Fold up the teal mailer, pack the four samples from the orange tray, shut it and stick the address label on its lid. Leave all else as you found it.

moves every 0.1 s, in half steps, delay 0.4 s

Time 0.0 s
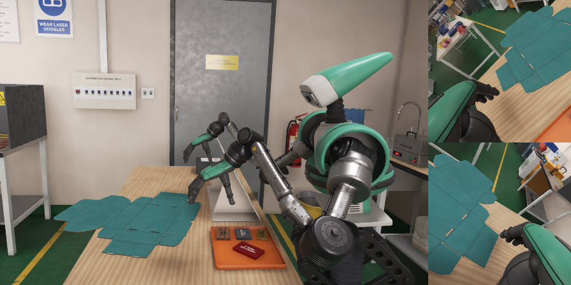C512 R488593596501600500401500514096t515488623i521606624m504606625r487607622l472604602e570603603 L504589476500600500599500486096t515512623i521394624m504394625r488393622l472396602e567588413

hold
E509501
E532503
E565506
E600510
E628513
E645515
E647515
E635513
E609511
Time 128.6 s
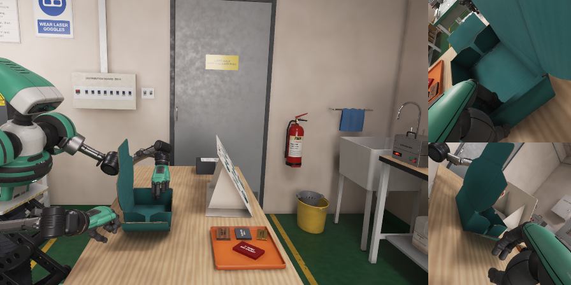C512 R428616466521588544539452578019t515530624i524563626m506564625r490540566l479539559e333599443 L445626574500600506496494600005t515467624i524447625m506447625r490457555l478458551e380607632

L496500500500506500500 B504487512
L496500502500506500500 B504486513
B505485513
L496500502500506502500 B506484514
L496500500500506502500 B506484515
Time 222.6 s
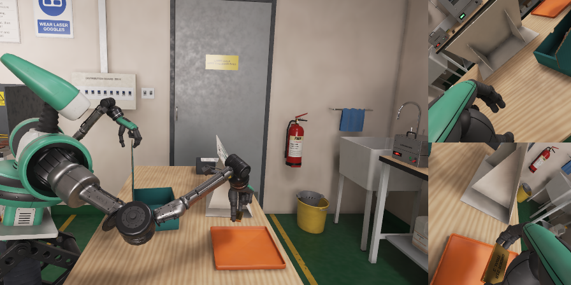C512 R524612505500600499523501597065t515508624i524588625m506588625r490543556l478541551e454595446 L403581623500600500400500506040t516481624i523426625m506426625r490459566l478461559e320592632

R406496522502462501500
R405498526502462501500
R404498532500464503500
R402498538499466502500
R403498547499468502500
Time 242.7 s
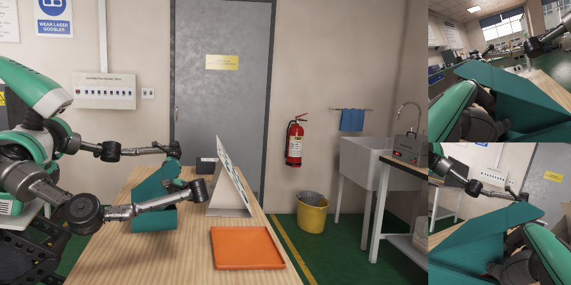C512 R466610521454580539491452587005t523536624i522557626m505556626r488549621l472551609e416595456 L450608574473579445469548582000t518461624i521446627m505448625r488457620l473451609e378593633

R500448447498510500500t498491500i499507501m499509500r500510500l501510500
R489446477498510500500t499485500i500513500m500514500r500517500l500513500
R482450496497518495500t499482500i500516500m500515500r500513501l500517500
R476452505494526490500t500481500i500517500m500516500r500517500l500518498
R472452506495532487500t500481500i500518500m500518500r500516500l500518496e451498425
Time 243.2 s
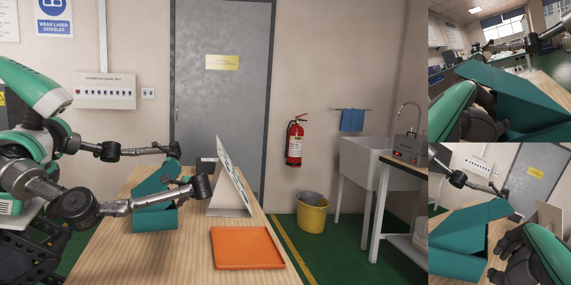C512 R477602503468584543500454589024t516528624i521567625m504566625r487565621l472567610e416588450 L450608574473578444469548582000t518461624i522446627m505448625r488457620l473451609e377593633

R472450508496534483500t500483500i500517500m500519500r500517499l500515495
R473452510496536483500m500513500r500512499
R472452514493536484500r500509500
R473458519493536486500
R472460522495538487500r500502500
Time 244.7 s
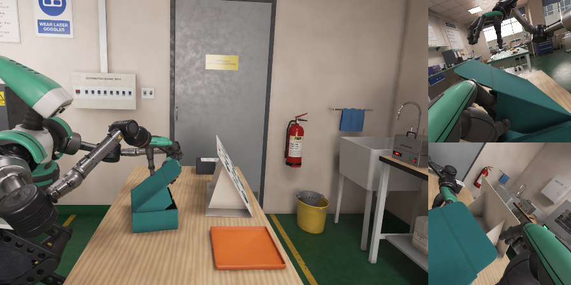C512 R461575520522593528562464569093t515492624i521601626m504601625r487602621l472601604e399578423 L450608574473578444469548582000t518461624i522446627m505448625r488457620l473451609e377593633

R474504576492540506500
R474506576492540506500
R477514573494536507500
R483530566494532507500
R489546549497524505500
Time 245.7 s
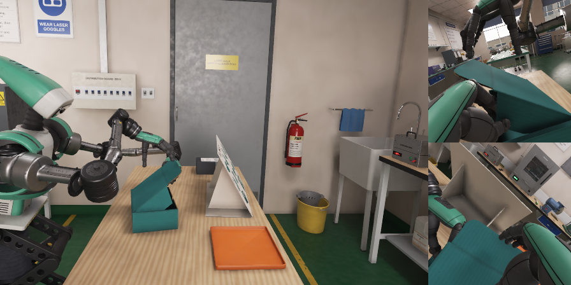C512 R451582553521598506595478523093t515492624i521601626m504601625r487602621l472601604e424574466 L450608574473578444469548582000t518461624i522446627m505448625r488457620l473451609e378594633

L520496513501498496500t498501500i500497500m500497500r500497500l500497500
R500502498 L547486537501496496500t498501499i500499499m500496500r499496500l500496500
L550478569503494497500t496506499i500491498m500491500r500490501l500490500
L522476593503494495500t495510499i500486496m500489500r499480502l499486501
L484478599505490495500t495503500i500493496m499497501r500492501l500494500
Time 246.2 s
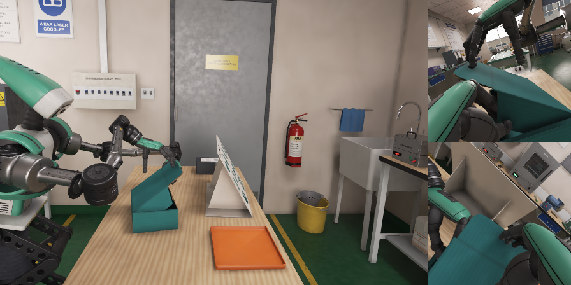C512 R451588554521598504595479521094t515492624i521601625m504601625r487602621l472601604e424577467 L451609575474579444470548582005t520465625i521443627m505446625r488456620l473450609e378594633

L455480588509488496500t498505500i500491495m499495500r500491500l500491500e440492566
L443484561515484497500t500507500i499490497m499492500r500488500l500489500
L440490529520476494500t500508500i499488498m500489500r500486501l500487500
L443492508523470491500i499494499r500489501l500490500
L441494497523470491500t500502500i500499500
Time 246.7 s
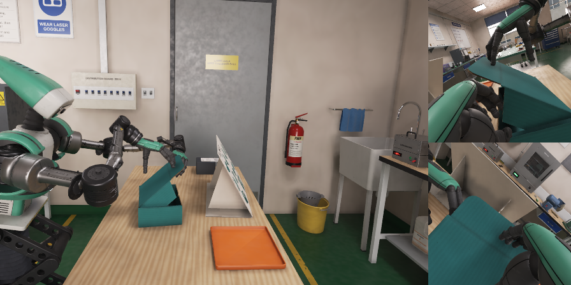C512 R451588554520598504595479521094t515492624i521601626m504601625r487602621l472601604e424577467 L456604593481581445466547581025t515473624i521429625m505437625r487440621l472438610e380588633

R500500500500500500500 L442494493521470490500i501503501
Ri499502499 L443496489521468490500i501504502
L443498487520468492500i501507502
L442500483519468496500i501509502
L444504477519466498500i501510501
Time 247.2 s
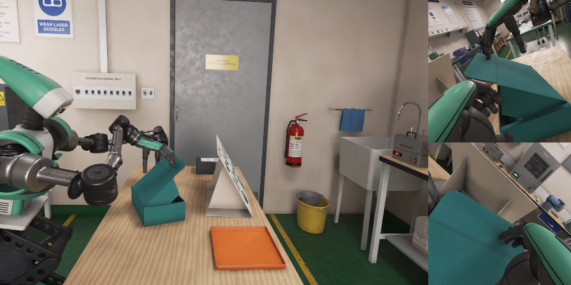C512 R451588554520598505595479522093t515492624i521600626m504601625r487602621l472601604e424577467 L442603599497591458450535579044t515481624i520416622m504426625r487426622l472423610e357587651

L445506471518466500500i501510501
Ri501501500 L448506468516466504500i500509500
L451506464515464505500i500506500
L454510459511466513500i500501500
L457512453510470521500i500498500
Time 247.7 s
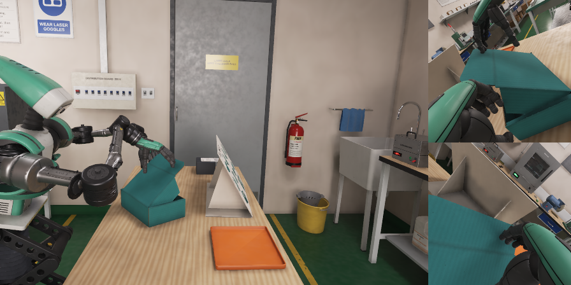C512 R451588554520598505595479522094t515492624i520601625m504601625r487602621l472601604e424577467 L429603596511596476430525567041t515481624i521422625m504426625r487426622l472423610e335578658

L465512457506474526500i500496500
L475510464506480526500m500499500
L482508469506484526500i500498500e559516493
Ri501500500 L484508472505486524500i500499500
L484508472507486522500m500499500
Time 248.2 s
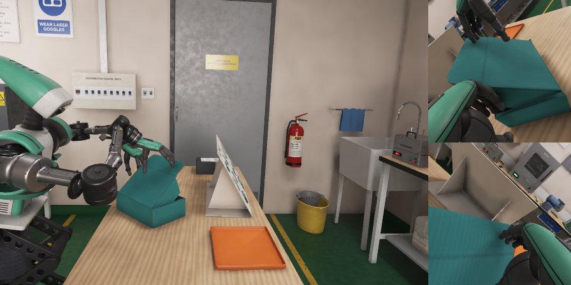C512 R451588554521598505595479522094t515492624i521602625m504601625r487602621l472601604e424577467 L417606587506599490412510546037t515481624i521429625m504427625r487426622l472423610e329574659

Ri500499501 L482510471508484520500
L482508469510482519500
L482510469510482519500m501499500
L482510469512482519500
Ri501500500 L482510469513480515500
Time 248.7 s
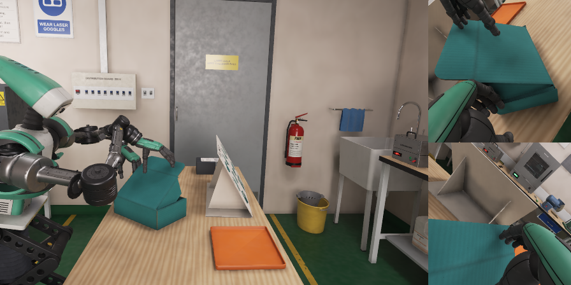C512 R451588554521598504595479522094t515492624i521602625m504601625r487602621l472601604e424577467 L411608580488599494406490532039t515481624i521426625m504426625r487426622l472423610e342578657

R506508501500500502500t500499500i501501500m500501500r500501500l500501499 L482510469514480511500
R516524504499500506500 L482510469514480509500m500501500
R518530504498500508500 L487508477512484509500
R512520503l501499501
R504506501
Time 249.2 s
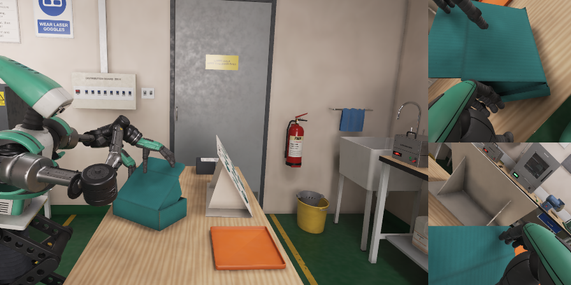C512 R451588554521598505595479522094t515492624i521601626m504601625r487602621l472601604e424577467 L407610574476597499404476515040t515481624i521426625m504425625r487426622l472423610e358581652

L498498500500500500500
Ri499501499l500501500
hold
R502502500 L498502498500498500500
R510516502499500504500 L496508483505492497500e521488488
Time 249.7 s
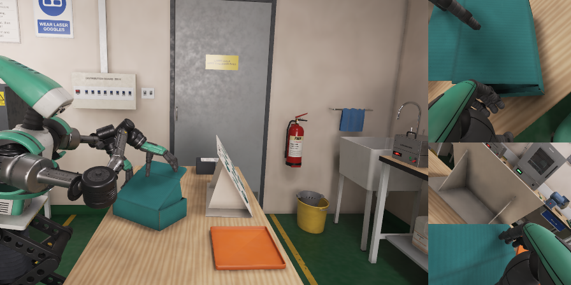C512 R454593554517598504596483522095t515492624i522602626m504602625r487602621l472600604e423579467 L404612569471596504404471503039t515481624i521426625m505426625r487426622l472423610e367582646

R520532504498500508500t500499500i500505498m500501500r500501500l499502499 L490514465509484496500e545478473
R522544503498500510500e500510500 L488518452512480494500e561472458
R520546502498500510500i501507497 L490518453510478494500e560472452
R518544502498500510500i501507497l500502499 L497520452505484489500e551472454
R517546506497500512500t500498500i501509497m500502500r500502500l500503498 L503522451500488482500e542474458
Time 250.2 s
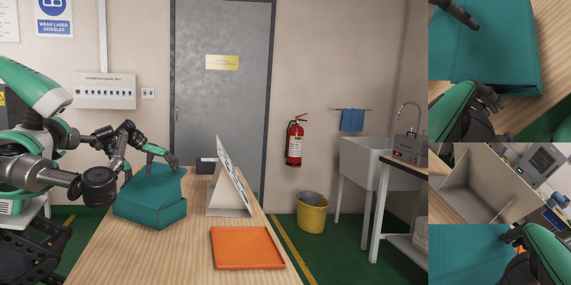C512 R455594555516599503596484522094t515491624i521599626m504602625r487602621l473600605e423579467 L403612567472596505404472498039t515481624i521426625m504426625r487426622l472423610e369581645

R516550504496500518500i500509496 L503526449499492479500e540476458
R514552503495500523500i500508496m500502500l500502499 L506532446496494481500i501498500e540476452
R508536500496500518500i500502499 L514538429493494476500i501497500e548470435
Ri500499500 L521546419492494473500e550486423
L527548436492496480500i501496501e535506436
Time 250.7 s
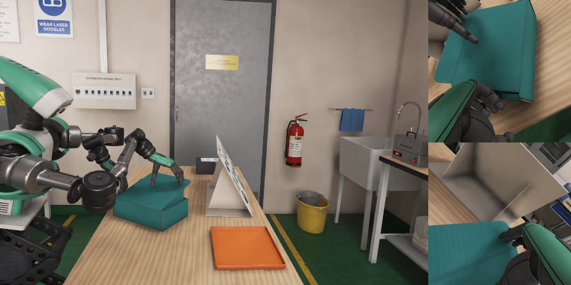C512 R459606556506600501597493522096t515489624i521604625m504604625r487604622l472602604e423582468 L403617555481598506403483483038t515481624i520428625m504426625r487426622l472423610e382574635

Ri500501500m500498500 L532544466496496491500
L527528490
Ri500503499 Li499500500
Li499502499m499499500
Lm499498500
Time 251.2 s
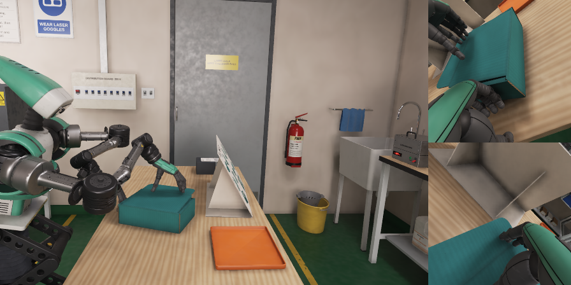C512 R460612555497600499597503522096t515489623i521602626m504606625r487605622l472603603e423584469 L408628539500600500402500478040t515481624i521425626m504427625r487426622l472423610e393570619

R500500500
R502478498500498500500t500508501i500492501m500494500r500494500l500496502 L501496521
R506440493500494500500t500514501i500487501m500488500r500489500l500492504 L505492561
R512428482500484500500i500487500m500487500r500488500l500492504 L510492580
R519450470500472500500i500489500m500487501r500488500l500494503 L517494569m501500500e454484567
R528482459500464500500t500503499i500489500m500488500r500488500l501493503 L517498541m501501500
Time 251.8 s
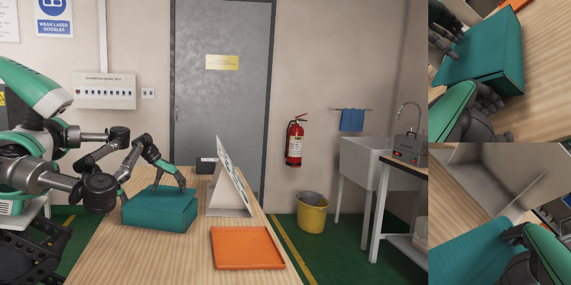C512 R460612556497600499597503522096t515489623i521605625m504605625r487605622l472604603e423585469 L410630539500600500403500477039t515481624i521426625m504426625r487426622l472423610e394572617

R533494452502462500500t500502498i500488500m500488500r500488500l501490502 L512498517
R533500454502462500500t500507500i500489500m500488500r500488500l500489502
R531500456502462500500t500511500i500495500m500495500r500495500l500488500
R530500458500460500500t500511500i500495500m500495500r500495500l500495500
R531500456500460500500t500510500m500497500r500497500l500497500
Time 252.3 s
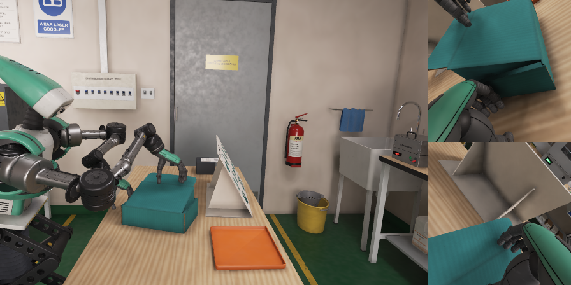C512 R464600551497600499592503539068t515504625i521586626m504587626r487588622l472593608e423580464 L413629553500600500403500478040t515481624i521426625m504425625r487426622l472423610e385569632

R531500456502462498500t500504499i500494499m500496499l500497500 Lm499499500
R531500454502462498500t500500499i500499500m500499500r500498500l500499500e490496473 Lm499498500
R533500456502462498500t500502500i500499500m500499500l500498500
R533498456500460500500t501512499i500496500m500497500
R531500456500460500500t500501500i500501500m499500500
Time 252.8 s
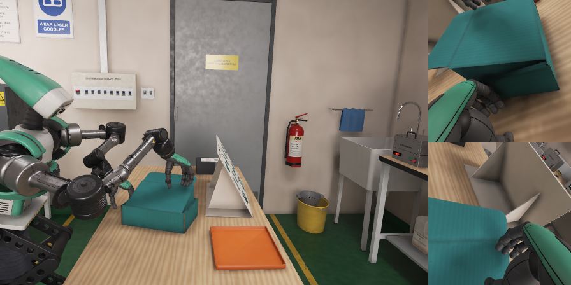C512 R471600540498600498576503565046t515515625i521576626m504576625r487577622l473579609e419582453 L414629554500600500403500477039t515481624i521426625m504427625r487426622l472423610e384569633

R531498456500460500500t500499500m500501500
R533500456500462498500
R533500456500462498500 Lm501499500
R533504456500462498500
R531508454500460500500
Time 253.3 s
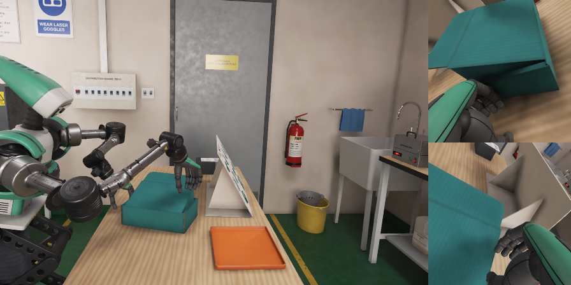C512 R480600528499600499547501588032t516524624i521570625m504572625r487575622l473577609e418581449 L414629553500600500403500477040t515481624i521426625m503426625r487426622l472423610e384569633

R529524455500462500500
R524546456502468500500
R516566465500478500500
R506576473500488498500
R500580484
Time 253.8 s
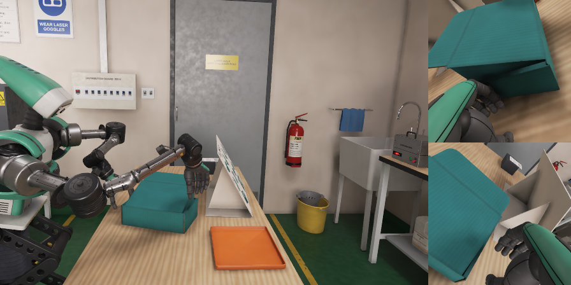C512 R488601516500600500516500599039t515520624i521574625m504574625r487575622l473577609e420580453 L414629554500600500403500477040t515481624i521426625m504426625r487426622l472423610e384569633

R497580485 Lm500500501
R494572488e489526485
R490562491e488522483
R484542496500500500500e487518483
R482520500
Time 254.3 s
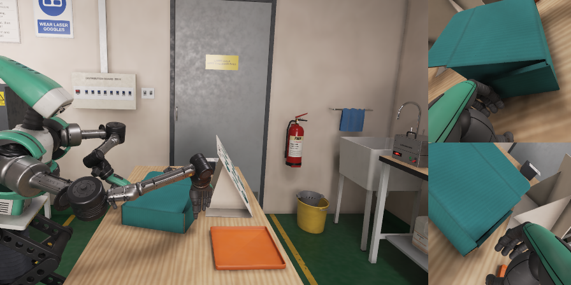C512 R491617509500600501498499600039t515520624i521574625m504574625r487575622l473577609e419584455 L414629553500600500403500477040t515481624i521426625m504425625r487426622l472423610e384569633

R485504503 Lm500500499
hold
R498498502
hold
hold
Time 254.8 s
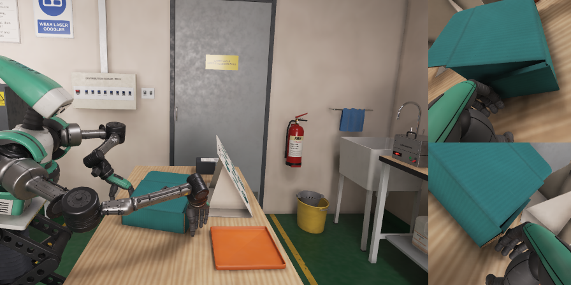C512 R488631507500600500498500600039t515520624i521574625m504574625r487575622l473577609e416590451 L414629553500600500403500477040t515481624i521426625m504426626r487426622l472423610e384569633

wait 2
R485500493500506500500 L504500517500512500500
R471500483500512500500i501501500 L509500535500522500500
R462500479500516500500 L514498546500528502500
R459500480500516500500 L514498546501528504500
R461500483500514500500 L516498545502528502500
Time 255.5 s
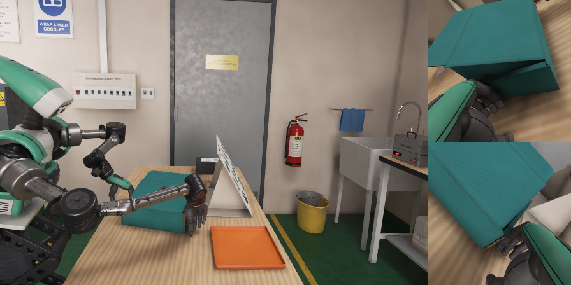C512 R487631507500600500498500600039t515520624i521574625m504574625r487575622l473577609e416590450 L414629553500600500403500477039t515481624i521426625m504426625r487426622l472423610e384569633

R460500485500514500500 L517500543500528500500m500498500
R460500487500514500500 L519500541498530498500i500500501m500498501
R458500486500514500500 L519500541498530498500
R458500488500514500500 L522500540498528498500
R458500488500516502500 L523500536500528500500
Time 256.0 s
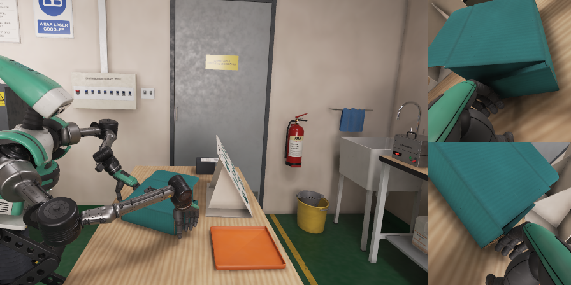C512 R478631502500600500512500599040t515519624i521574625m504574625r487575622l473577609e408592438 L417629565498600501400498501039t515481624i521426625m504427625r487426622l472423610e371567645

R457500490500516502500 L525500534500528500500e466490515
R457500492500514500500 L525500534500528500500
R454500494500514500500 L527500533500528500500m501499499
R454500496500514500500i500501500 L528500531500528500500
R453500498500516500500 L530500529500528500500
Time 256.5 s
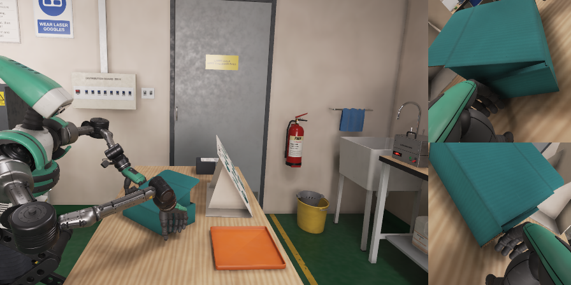C512 R468630499500600500526500597040t515519624i521574625m504574625r487575622l473577609e399591427 L423629574500600500403500526040t515481624i521426626m504426626r487426622l472423610e357567653

R453500500500516500500 L531500527500528500500
R452500502500514500500 L531498526500528500500
R454500502500514500500 L532498524500528500500
R454500504500514502500 L534498522500530500500
R454500506500516502500 L534500520500530500500
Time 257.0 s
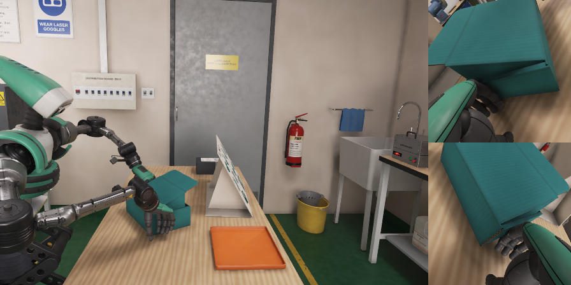C512 R457630498500600500539500592040t515519624i521574625m504574625r487575622l473577609e390586418 L430629582500600500413500549039t515481624i521426626m504426625r487426622l472423610e352566655

R453500508500516500500 L535500518500528498500
R455500510500514500500 L531500515500526498500
R470500507500508500500 L521500509500518498500
hold
Lm499500501
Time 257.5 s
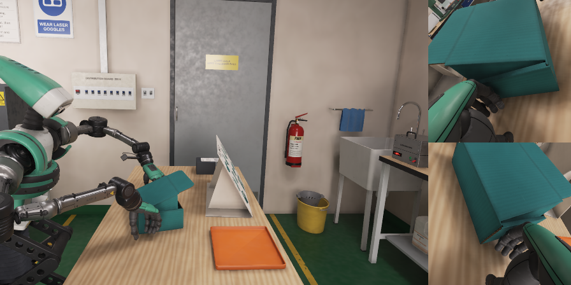C512 R445630499500600500551500586040t515519624i521575625m504574625r487575622l473577609e382579413 L438629588499600500427500569040t515481624i521426626m505425625r487426622l472423610e355566654

hold
Ri500500501
R508488494t500495500i500505500m500505500r500505500l500505500 L494488507
R525460479500502500500t500489500i500511500m500511500r500511500l500510500 L478460524e471482512
R537428472502502498500t500485500i500515499m500515500r500514500l500514499 L466428531m500501499
R537404480503504497500t500482500i500517500m500517500r500516500l500514497 L461406518500498500500
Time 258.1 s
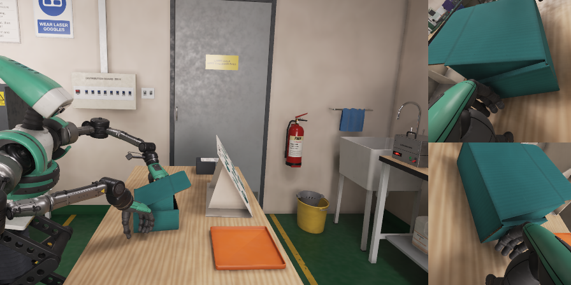C512 R440631500500600501555499584040t515519624i521575625m504574625r487575622l473577609e380575411 L442629589501600500435501576040t515481624i521426626m504425626r487426622l472423610e358567653

R532394495505504495500t500485501i500517500m500518500r500517500l500513495 L463398500
R530392503505506495500t500486500i500513500m500514500r500511500l500510496 L463398483500496502500
R530394511505508495500r500509500l500507497e533506516 L459412466500490502500
R528400531505514495500 L452436440500480502500
R524416555505522495500 L449464419500472502500e505468495
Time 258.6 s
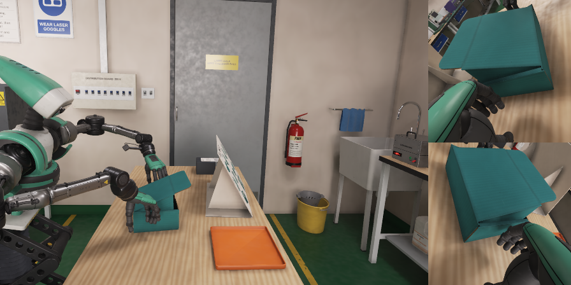C512 R446618496501600502556498583070t515505624i521590625m504589625r487589622l472592608e379573410 L436617594501600500434501575039t515481624i521426626m504426625r487426622l472423610e350563656

R518444582505530497500 L448484406500468502500
R514470602503536497500 L452496405500466500500
R509486613501538494500 L457504408500464500500
R507494614501540494500 L463508418500462502500
R505496614503540495500 L471512428501462504500
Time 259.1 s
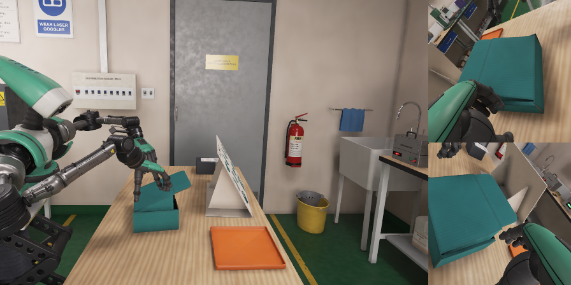C512 R454593502506600507564491576096t515491624i521602626m504603625r487603622l472601604e390576416 L425599583500600500425500566039t515481624i521426626m504426625r487426622l472423610e346557656

R505498614503538495500 L477514437501462506500e571458448
R507500614503538495500e562490623 L482516443501462504500
R506504610501536496500 L485518449502460502500
R506516598501532496500 L484518451500460498500
R505532577501526496500 L484520451499462496500
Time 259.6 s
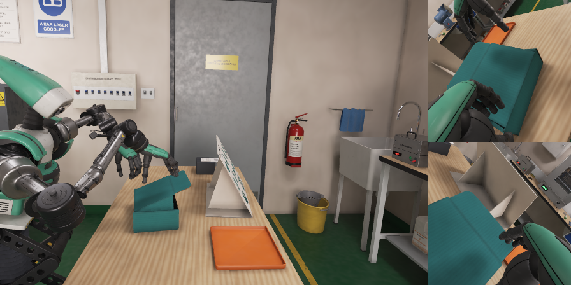C512 R457589529510599506585488551096t515491624i521602626m504603625r487603622l473601604e412582439 L415600561499600501408499540039t515481624i521426626m504426625r487426622l472423610e359549650

R507550543 L485520449499462494500
R505552515 L487528450499462496500
R504534499 L488548454498464498500
R502516498502500500500 L492572463500468500500e556516416
R506518501501500506500 L499592479500478500500e548528435
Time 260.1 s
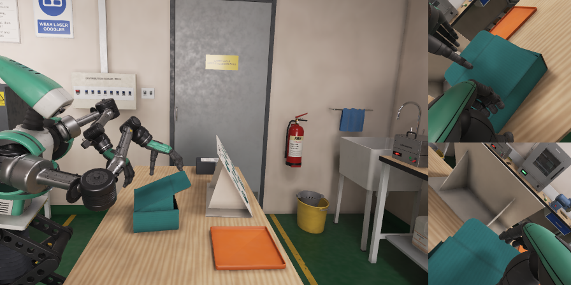C512 R459592554514599503596485524096t515491624i521602626m504603625r487603622l473601604e423581468 L411605549498600501400498508039t515481624i521426626m504426625r487426622l472423610e376541634

R509532504498500510500 L508594494500488500500e534540460
R513538505497500514500m500499500 L520578504e520538484
R513540505496500516500t500498499i500503499m500501500r500502500l499503498 L525550508500498500500
R514546503495500521500 L517524506
R510546502495500521500m500502500
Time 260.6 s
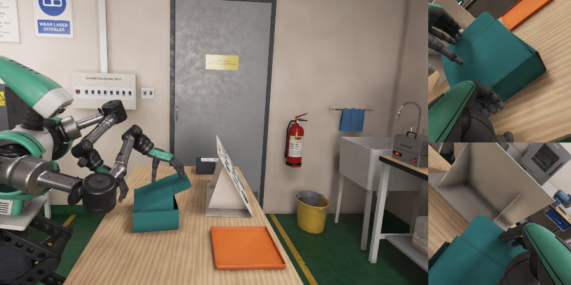C512 R460600556514599504596486522096t515491624i521602626m504604625r487603622l473601604e423584469 L409619538500600500402500479039t515481624i521426626m504426625r487426622l472423610e391542614

R506528501497500514500t500499500m500502500
hold
hold
hold
R500506502500500502500e500494500
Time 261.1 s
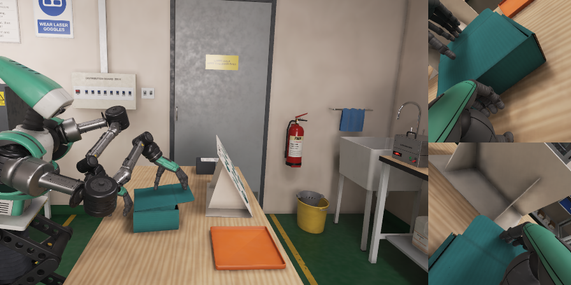C512 R462611557499600500597501522096t515489623i521604625m504605625r487605622l472600604e422588471 L413631539500600500403500477039t515481624i521426626m504426625r487426622l472423610e394548612

R501512504499502506500t500499500i500502499m500501500r500501500l500504498
R502514502497502514500
R503514503496500520500
R504510501495500523500i500503499
R504510501494500525500
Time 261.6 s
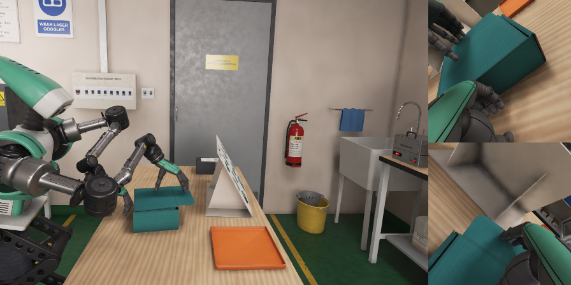C512 R463612557496600499597504522096t515489623i521604625m504606625r487605622l472600604e422588472 L413630539500600500403500477039t515481624i521426626m504426625r487426622l472423610e393548612

R502514500494500527500
R500518500492498527500
R500520500491498529500m501499501
R502520500493500529500m501498501
R518524504493500531500i500502499e503480540
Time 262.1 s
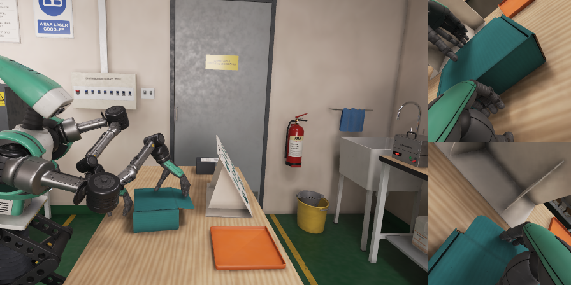C512 R463614557479598496595521521096t515488623i521603625m504607625r487606622l472604602e423586476 L413630539500600500403500477039t515481624i521426626m504426625r487426622l472423610e393548612

R533526508493500531500m501498501e503464552
R547524511494500525500i500503499e500462564
R544518512496500518500m500499501
R518512504498500510500i501505498
R488502497m499500500
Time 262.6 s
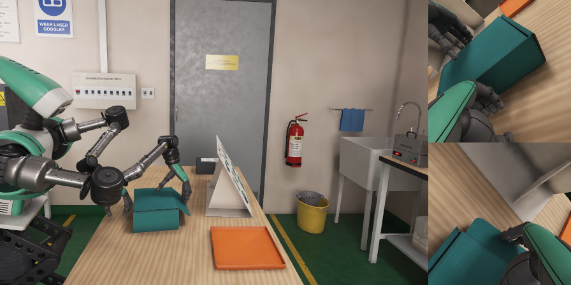C512 R464618558457590490588544520096t515488623i521603625m504607625r487606622l472604602e423584484 L413631539500600500403500477039t515481624i521426626m504426625r487426622l472423610e394548612

R473500492i501500500
R469494491500500498500i500501500 L498498498
R465476492502500490500m500501499
R459458491504500480500t500502501i499497501 Lm501495501
R453446489505500479500t501503501i499495502
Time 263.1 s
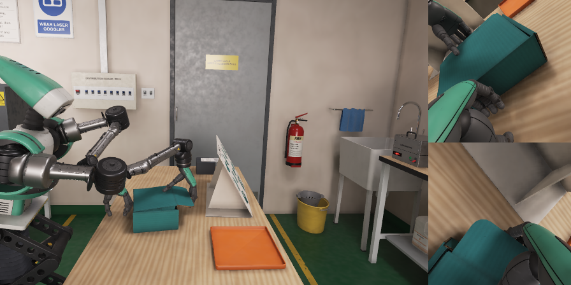C512 R469621559448584488582554519096t515487623i522606624m504605626r487606622l472604602e423579493 L413631539500600500403500477039t515481624i521426626m504427625r487426622l472423610e393548612

R449446488504500482500t501504501m500497500r500498500 Lm501491501
R445456488501500486500t501511504i499489504m500497501r500492500 Lm500490501
R443468487501500488500t500512504i500487504e503488460 Lm500489501
R453482489502500490500i500490503e502484464 Lm500489500
R465494492502500492500t500510503e501486469 Lm500490500
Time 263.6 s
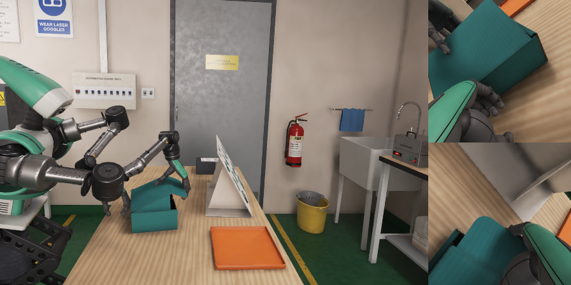C512 R462613557456589490587545520096t515484621i522610622m504606625r487606622l472606601e424580484 L412630539501600501403501477036t515481624i521426626m504432625r487426622l472423610e394548611

R473502494501500494500i500498501e501490480
R475504494501500494500e501492478 Lm500492500
R482504496504500482500t500503501i500495502l499498501e498496471
R486508497505498468500 Lm500493500
R488510497507498461500
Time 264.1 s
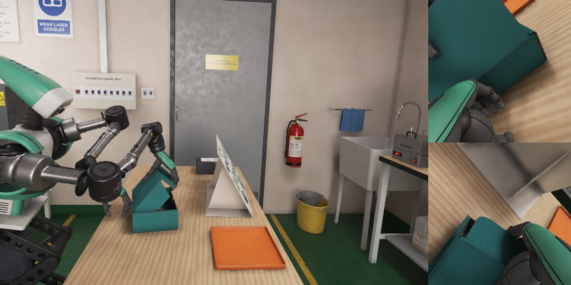C512 R451605554465593492591536520096t514491624i521602625m504603626r487599622l472605602e424578475 L412631539500600500403500477040t515481624i521426626m504425625r487426622l472423610e394548611

R492504498509500461500l500501499 Lm499495500
R500498502509500467500 Lm499497500
R505498503506500475500t501509503i499497501 Lm499498500
R505502503504500484500
R504504501502500490500 Lm500499500
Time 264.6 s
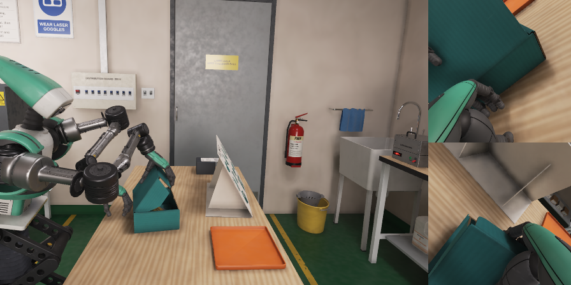C512 R449605554485599496596516522096t514489623i522603625m504603626r487599622l472603603e424576469 L412631539500600500403500477041t515480624i521426626m504422625r487426622l472423610e394548611

Lm500500501
Lm500501500
Rt502514505i500497501 Lm500501500
R500512500502500490500t501507503i500499501 Lm500501500
R492520498504500480500t500499500i500499500 Lm500501500
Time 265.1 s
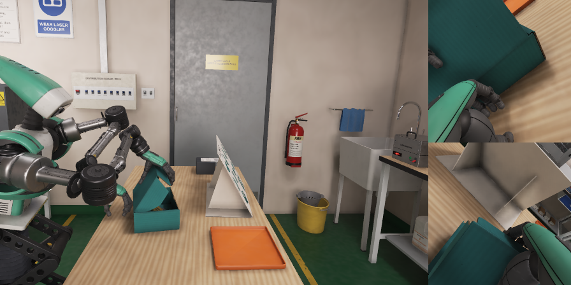C512 R449604554498600500598502522096t513483621i521603625m504603626r487599622l472604602e424577466 L413630539500600500403500477041t515481624i521426626m504423625r487426622l472423610e394548611

R484530496506500473500i500501500m500501500r500501500
R482532496507500469500t500501500m500502500r500502500 Lm499501500
R484530496505500479500
R492538500501500494500m500501500
R503540503501500506500t500512506i500501500 Lm500495500
R511540505499502512500t500515507 Lm500492500
